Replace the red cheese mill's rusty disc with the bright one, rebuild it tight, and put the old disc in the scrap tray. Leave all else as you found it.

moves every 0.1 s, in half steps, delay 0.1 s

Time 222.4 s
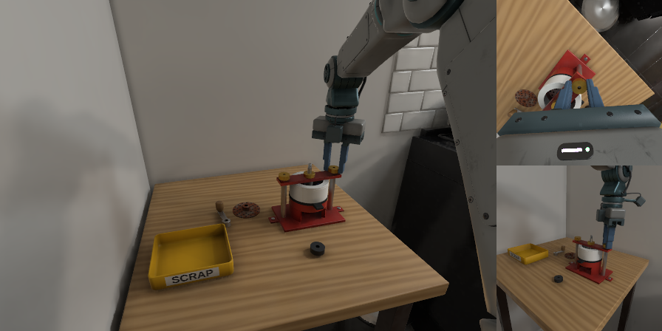C523 R552569397500600500573501431025e549483313

R499500499499620499500
R499500499499620499500
R499500499499622499500
R499500499499622499500
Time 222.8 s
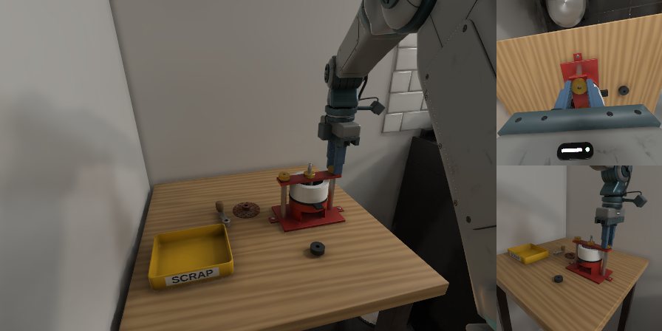C523 R552569397500600500495500400025e543483314

R497500500500620500500
R499500501500620500500
R499500501500612500500
R499500501500574500500
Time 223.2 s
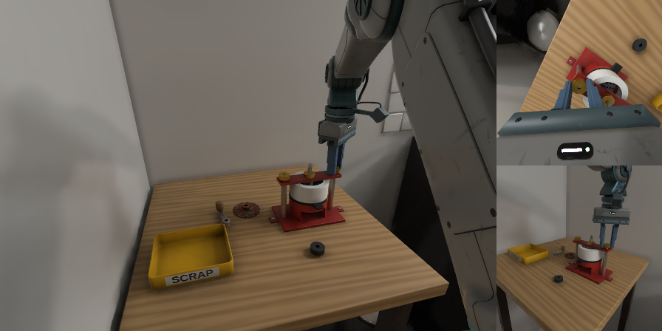C523 R552569397500600500423500436025e537483314

R499500501499530499510
hold
hold
hold
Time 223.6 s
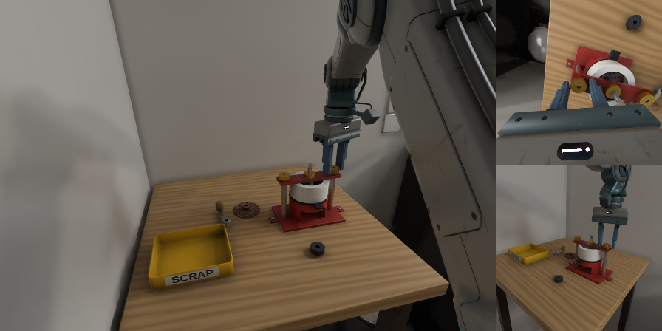C523 R551569397500600499415500447035e536484315

R500500500500492500500
R500500500500452500500
R501500501501410501500
R503500500501386501500
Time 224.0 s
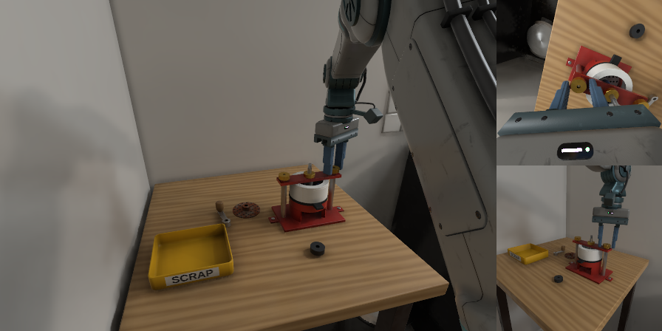C523 R551569397500600500436500423035e538484314

R501500499500380500500e537496495
R499500499500378500500
R500498500499378501500
R500498500499378501500
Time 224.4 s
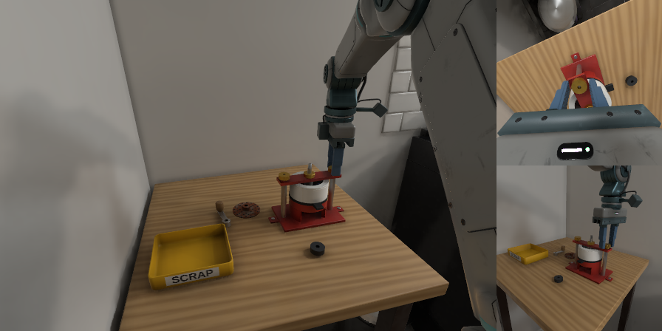C523 R551569397500600500526500403035e545483313

R500500500500378500500
R501500499500378500500
R501500499500380500500
R500500500499380501500
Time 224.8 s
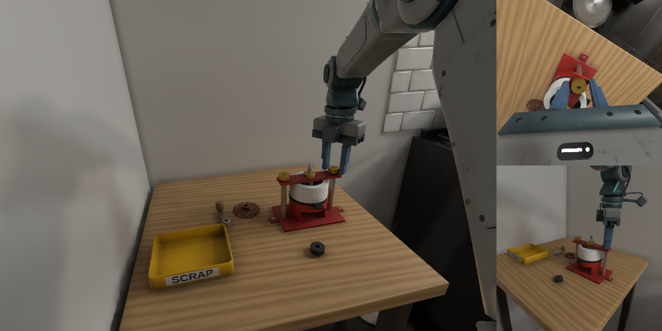C523 R552569397500600500585500447035e550483313

R500500500499378501500
R499500501500378500500
R499500499500380500500
R499500499500380500500
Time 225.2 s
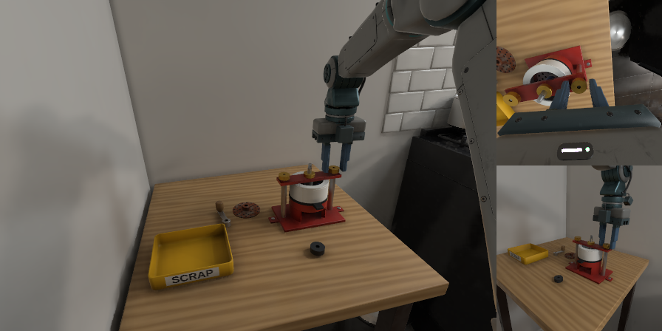C523 R551569397500600500595500530035e556483313

R500500500500378500500e534508501
R500500500500378500500
R500500500500378500500
R499500499500380500500
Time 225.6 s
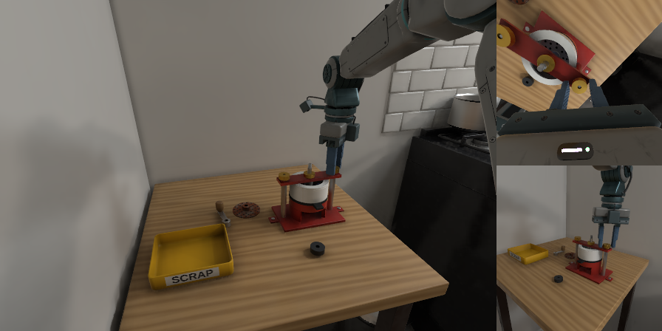C523 R551569397500600500539500592035e562485313

R497500500500380500500
R499500501500380500500
R500500500500388500500
R500500500500426500500
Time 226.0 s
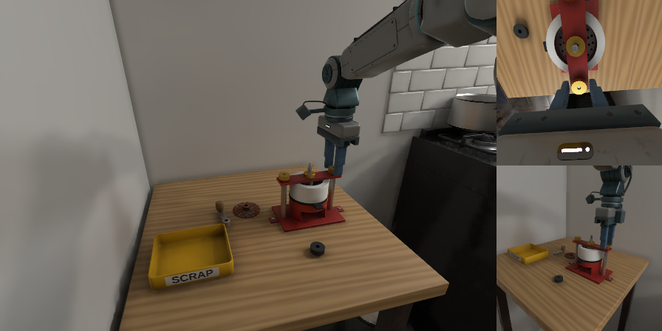C523 R551569397500600500452500588035e568487313

R500500500
hold
hold
R500500500500500500482
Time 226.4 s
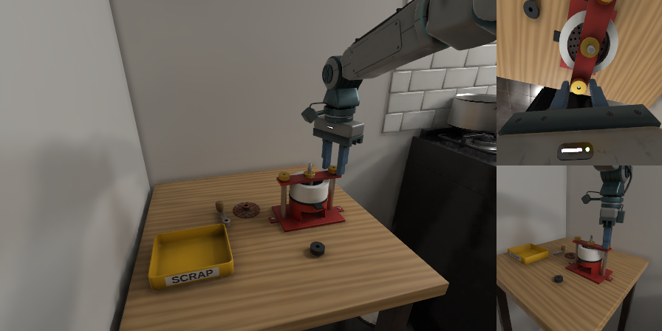C523 R551569397500600500447500585035e568487313

hold
hold
hold
R499500501500508500500
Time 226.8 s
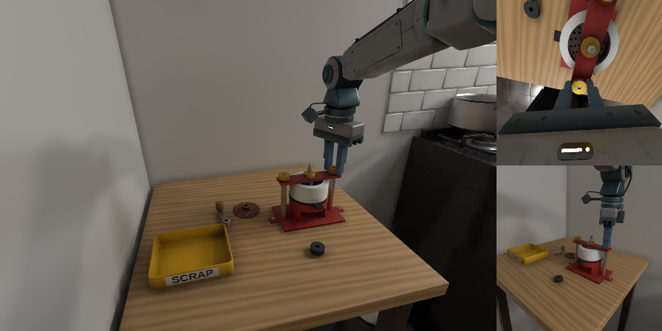C523 R551569397500600500447500585025e568487313

R500500500500540500500
R500500500500576500500e486494501
R500500500500604500500
R500500500500616500500
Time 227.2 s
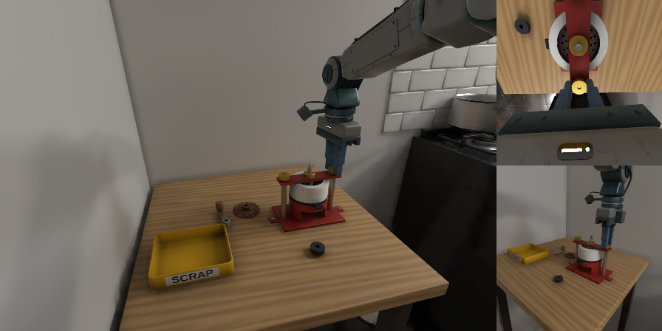C523 R551569397500600500490500599025e566486313

R500498500500620500500
R501498499500622500500
R501498499500622500500
R501498499500622500500
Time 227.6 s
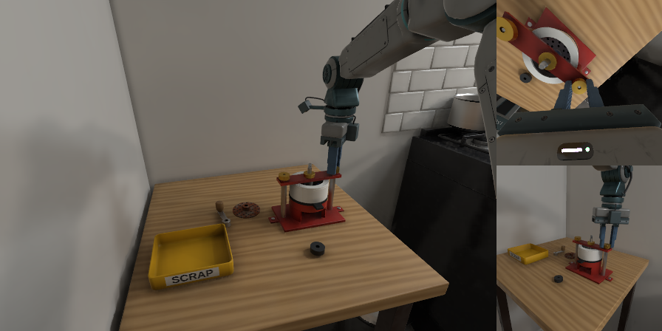C523 R551569397500600500569500573025e559484313

R501498499501622499500
R501498499500622497500
R501498499499620499500e476496500
R500498497499620499500
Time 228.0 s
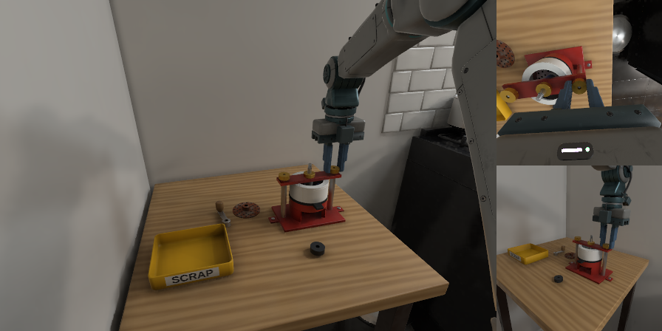C523 R551569397500600500599500485025e553483313

R500498497499622499500
R500498497500622497500
R500498497500622497500
R500500497499620499500
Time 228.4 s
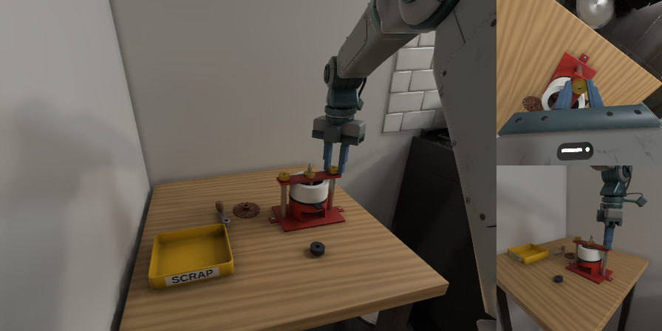C523 R552569397500600500562500421025e548483313

R499500499500620500500
R499498499500622500500
R499498499500622500500
R499498499499620499500e476504503
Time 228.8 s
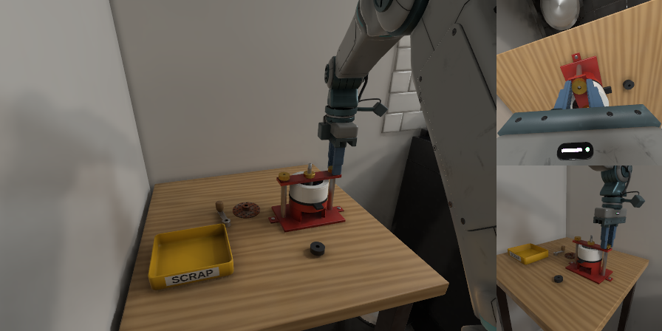C523 R552569397500600500481500402025e541483314

R497498500499612499500
R499498501500600500500
R499498501500564500500
hold
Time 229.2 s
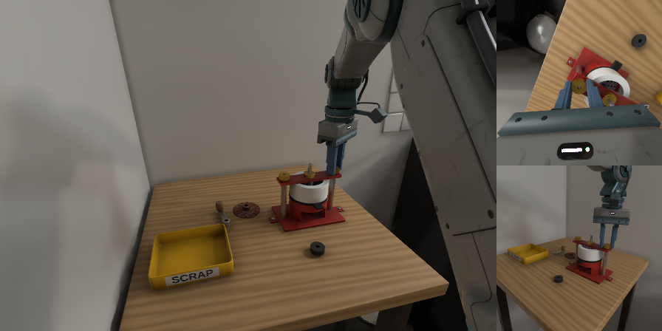C523 R551569397500600500425499433026e538484314

hold
hold
R499498501501504499515
hold
R500500500500502500500
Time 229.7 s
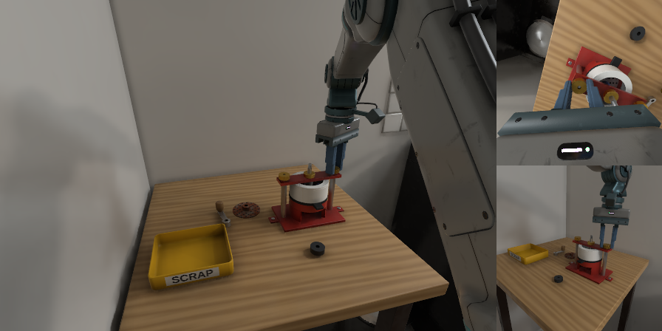C523 R551569397500600500424500436041e537484314

R501500499
R501492499
R500476500
R490460499500488500496
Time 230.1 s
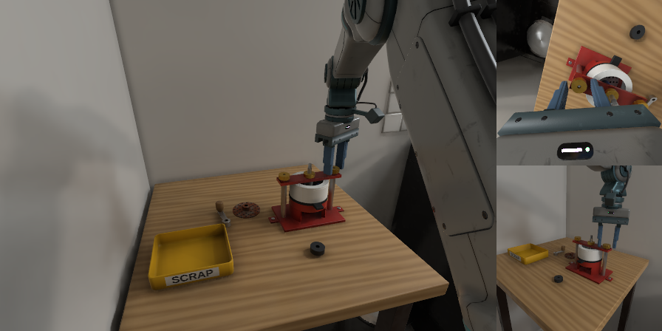C523 R551568397500600500423500436041e537483314

R474448496501468501500
R449450492503442503500
R423464488502420504500
R404486484502408504500
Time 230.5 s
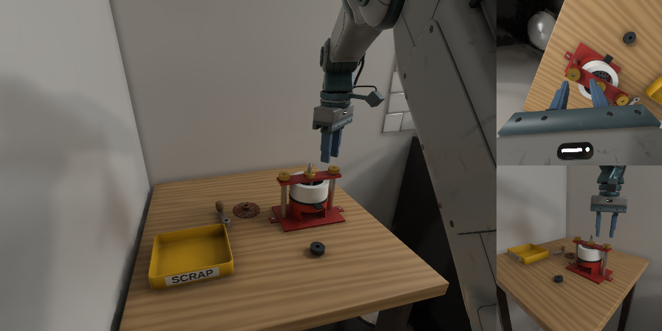C523 R544558396499600501444500417037e536479309

R399500485502404504500
R400510483500402506500
R400518483498402506500
R401524482498402506500
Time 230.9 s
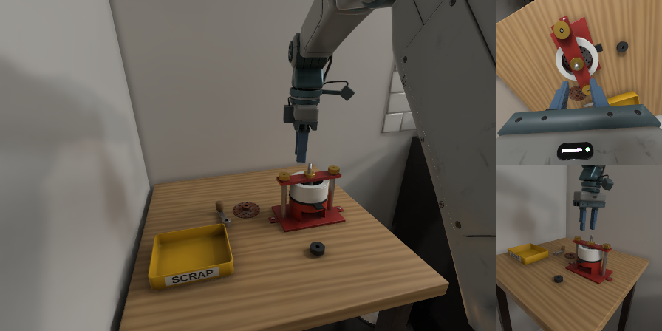C523 R524558392495600500510500400037e534478308

R401528482498402506500
R404532482498402506500
R407540484496402504500
R411544483496402502500e482530529
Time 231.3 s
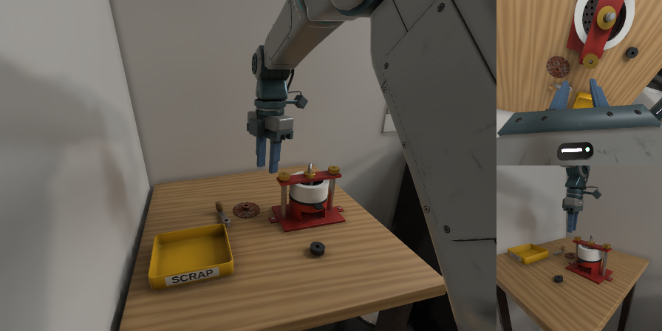C523 R504565388494600494571500430037e530482311

R414552482496404502500
R423558485495404503500
R434568487495402503500
R454564491496412502500
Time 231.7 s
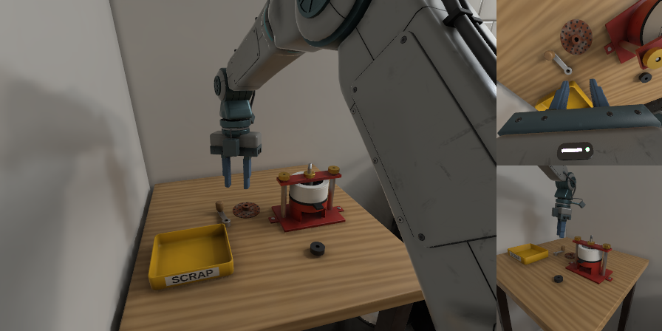C523 R487576385499599488600500492037e525490318

R474550496497428500500
R491530498499452499500
R499514499
hold
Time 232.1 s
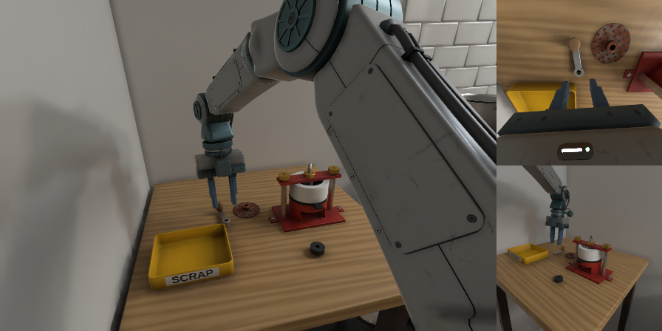C523 R482585384505599487593500536037e523494322

R500500500500500500500
hold
hold
R500516500
R501532499
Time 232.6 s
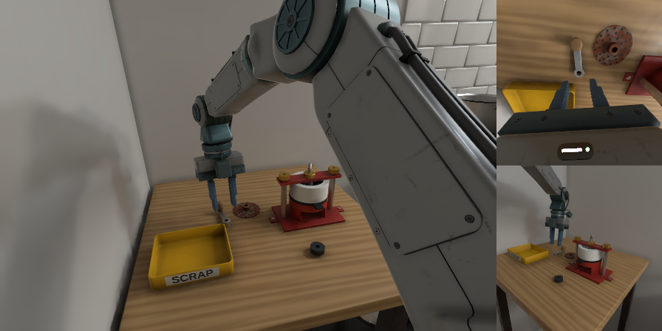C523 R482586384505599487593500537037e522495322

R501546499
R501546499
R501544499
R500534500
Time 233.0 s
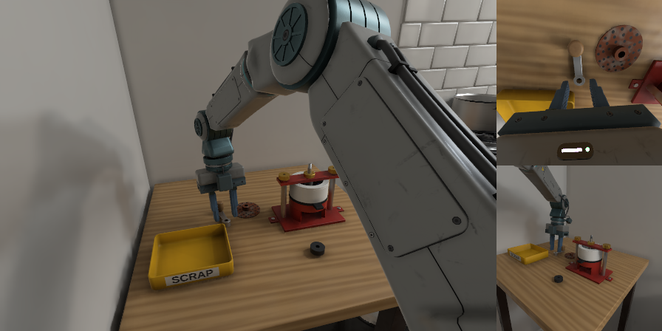C523 R482596383505599487593500537037e522498324

R500518500
hold
hold
R501500499500500500475
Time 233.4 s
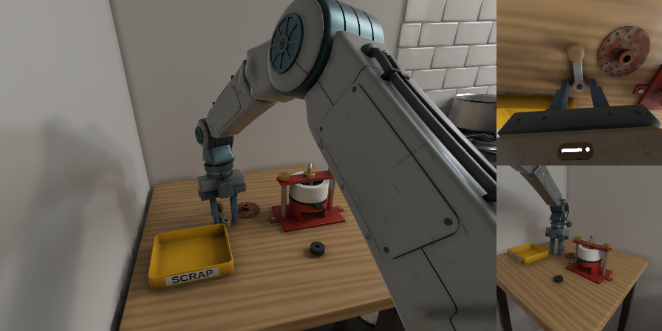C523 R482598383505599487593500536037e521499325

hold
hold
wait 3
R500484500
R501464501
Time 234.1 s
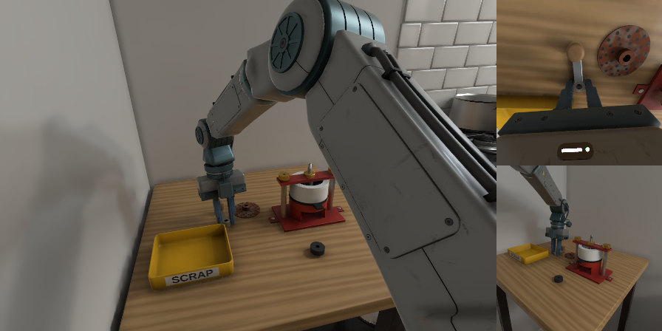C523 R482597383505599487593500537021e522499325

R509436502501500501500
R523418504503502503500
R544408507504504501500
R560412511504506501500
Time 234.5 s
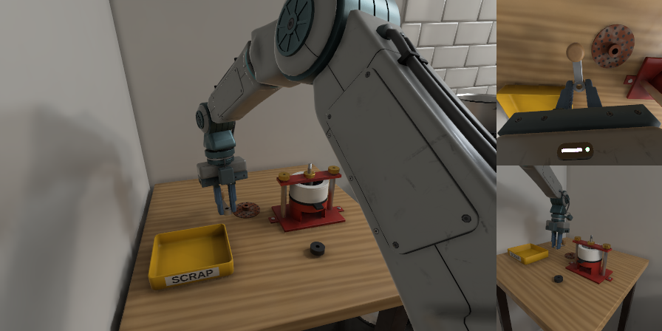C523 R487582384504599489594500535021e525491320

R574422513506506502500
R584432513506504502500
R592440514506504502500
R595446517506506502500
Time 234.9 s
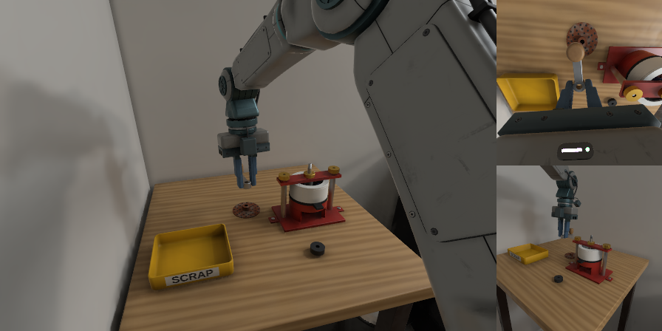C523 R503567387502600493595500532021e534483313

R597452517506506502500e550478480
R600458517506506500500
R602466518506506500500
R597474517507506501500
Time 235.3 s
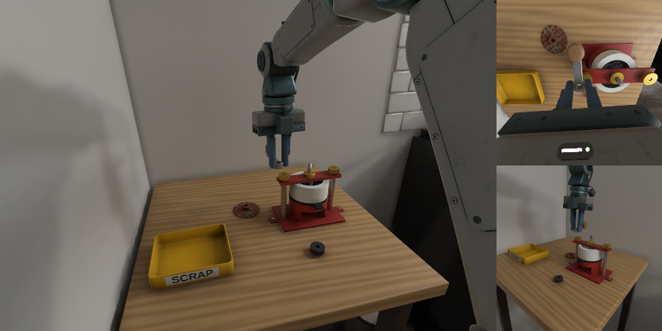C523 R521559390501600496596500528021e544479310

R577488512
R551500508504502501500
R522506506503502500500
R507502501
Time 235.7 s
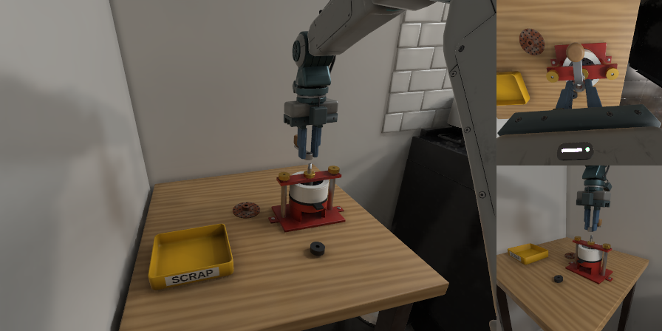C523 R535557393500600500597500526021e548479308

hold
hold
R500506500
R499512501
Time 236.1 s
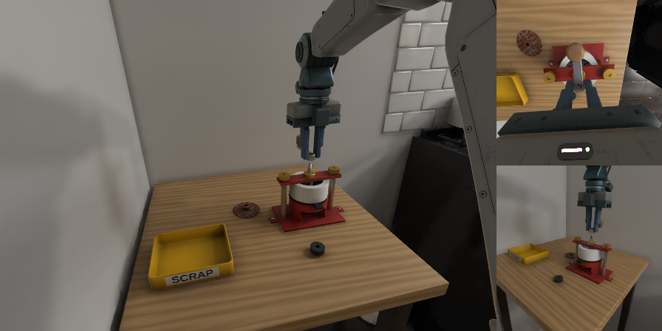C523 R535557393500600500597500525021e548479308

R499522501
R500528500
R501526499
R500518500
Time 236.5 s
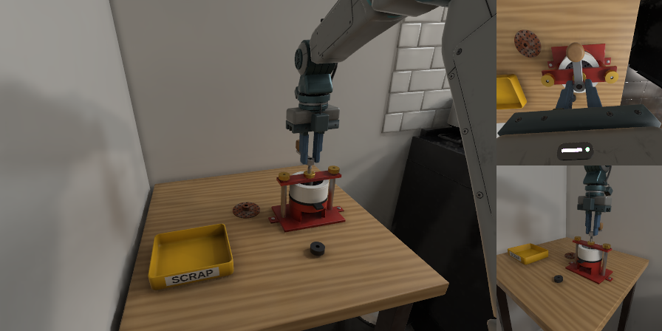C523 R535562393500600500597500526021e548480310

R500508500
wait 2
R501504499
R501502499
hold
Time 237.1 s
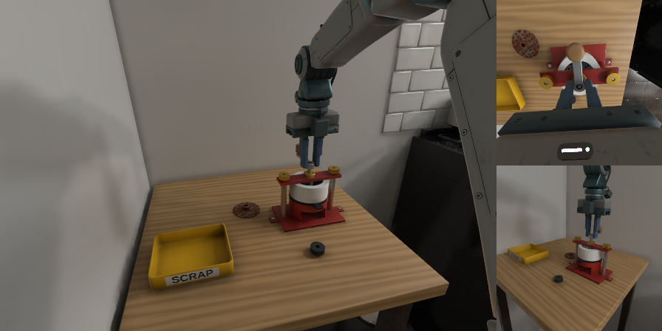C523 R535563393500600500597500526021e548480310

R501500501
hold
R500498503
R500500503
R499500504
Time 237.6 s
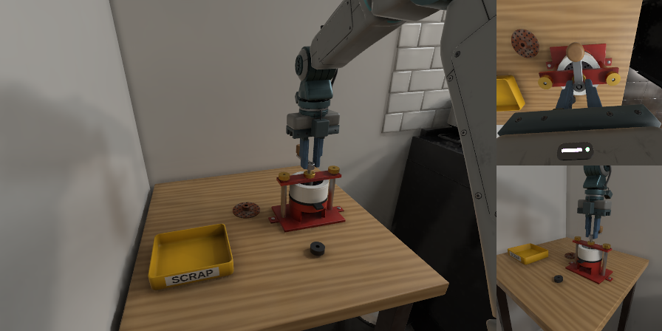C523 R535564393500600500597500525021e548480310

R497500503
R496500502
R497500500
hold
R499500499501500501500
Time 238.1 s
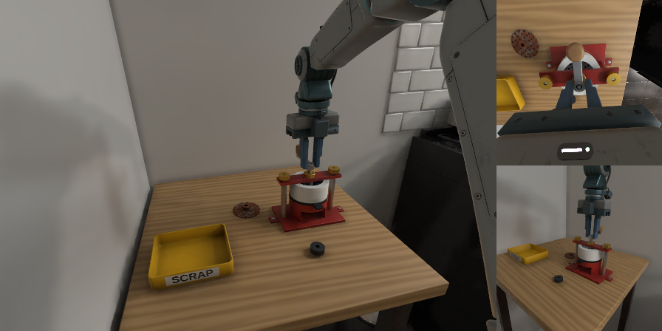C523 R535564393500600500597500525021e548480310

R501500499
R500502500
hold
hold
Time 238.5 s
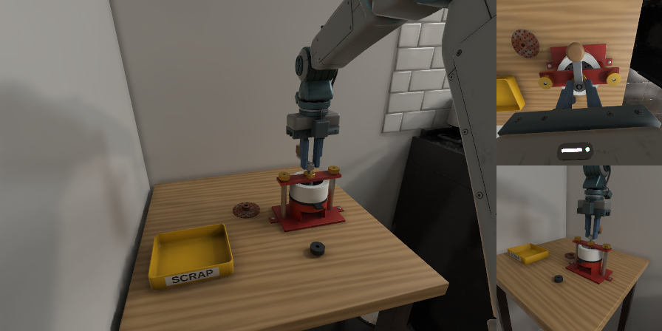C523 R535564393500600500597500525021e548480310

hold
R500504500
R500510500
R500514500
R500512500
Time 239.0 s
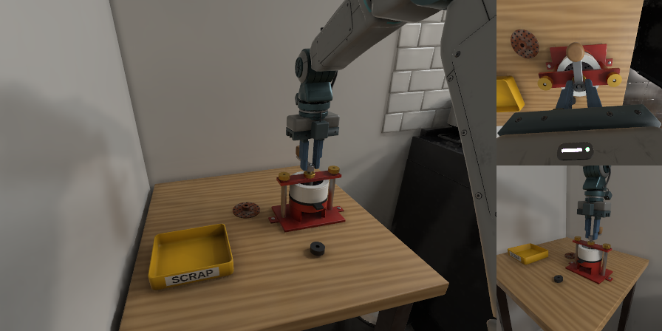C523 R535565393500600500597500525021e548480310

R500508500
hold
hold
R500502500500500500513
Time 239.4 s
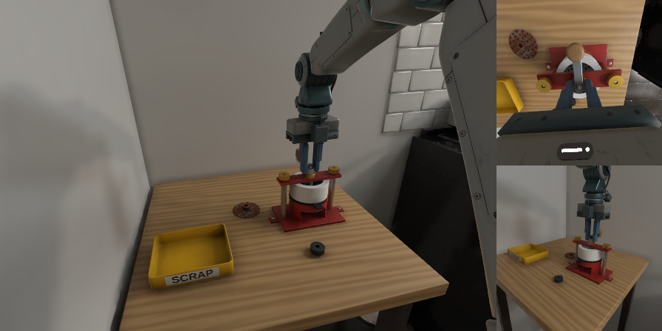C523 R535567393500600501597500525021e548480310

hold
hold
hold
R501486501
R501462501
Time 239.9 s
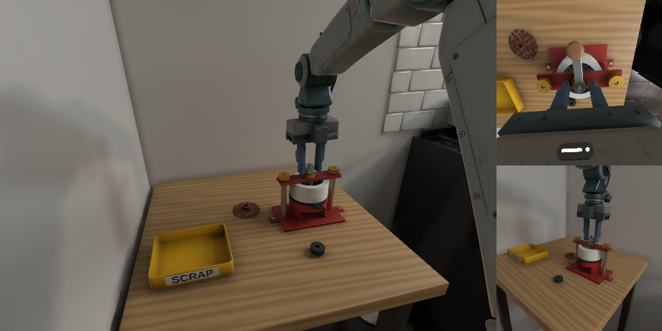C523 R535566393500600500597500525034e548480310

R499448489500492500512
R497454470500476500500
R498480445499458501500
R497510419499442501500
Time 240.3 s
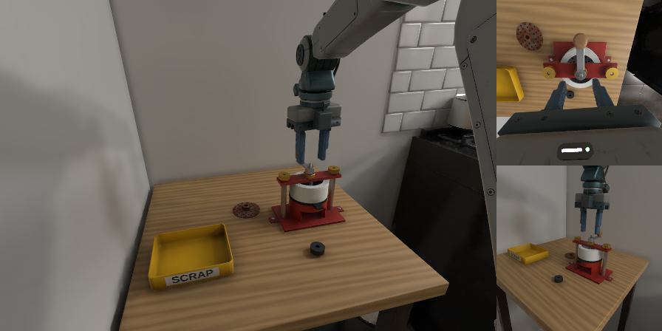C523 R535558388500600501592500540046e549475304

R497538407500434500500
R494556407499430499500
R495570415499428499500
R496580427499428501500
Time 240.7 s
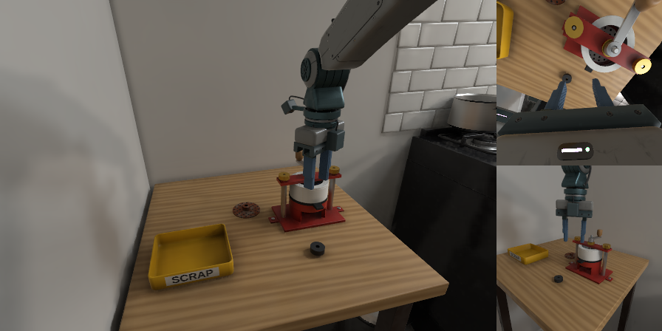C523 R534571367500600500557500582046e551469293

R496588438499428501500
R499594453500428500500e525514520
R498586469500436500500
R500564484500448500500
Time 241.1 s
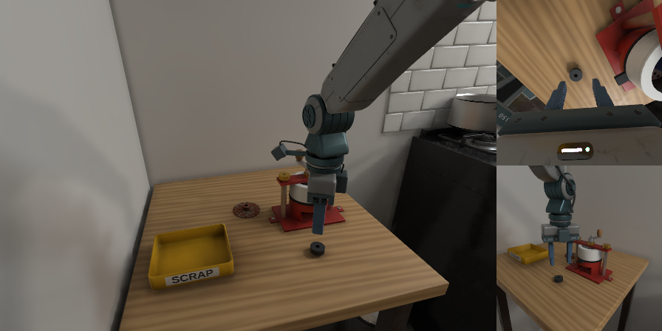C523 R534587359500600500517500599046e555471295

R500538494500466500500
R499516499500484500500
hold
hold
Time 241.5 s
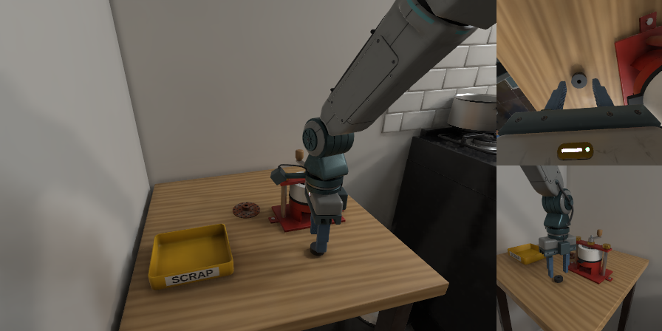C523 R534592358500600500501500600046e557473298

R500514500
R500528500
R500532500
R500524500
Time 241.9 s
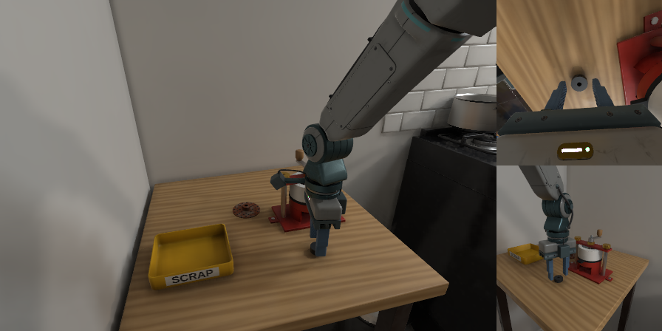C523 R534596358500600500502500600046e557474301

R500514500
hold
hold
R501498499500500500475
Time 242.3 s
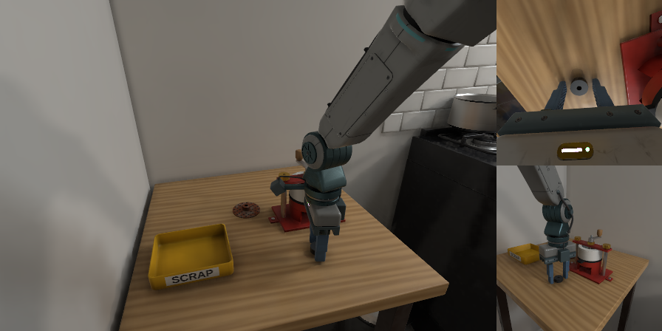C523 R534598358500600500502500600046e557475302

hold
hold
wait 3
R500484500
R500464503500498500500
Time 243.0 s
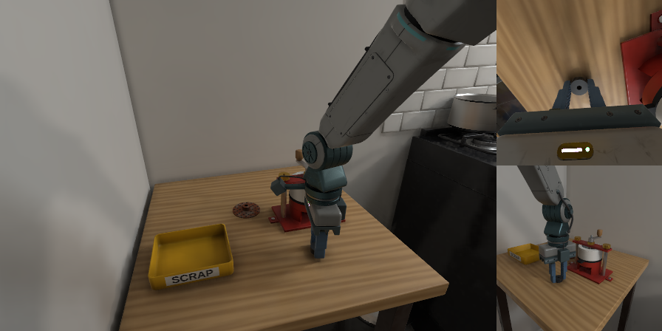C523 R534597358500600500502500600029e557475301

R501438511500484500500
R502418525500466500500
R502408540500444500500
R503408554500430500500
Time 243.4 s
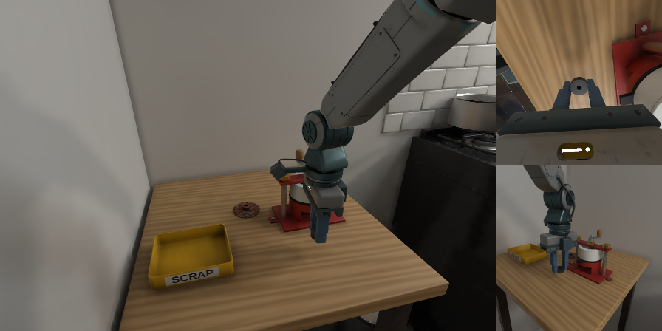C523 R534584362500600500486500599029e558471295

R502414564497422500500
R504418571497420500500
R505422576500420500500
R503428581501422501500
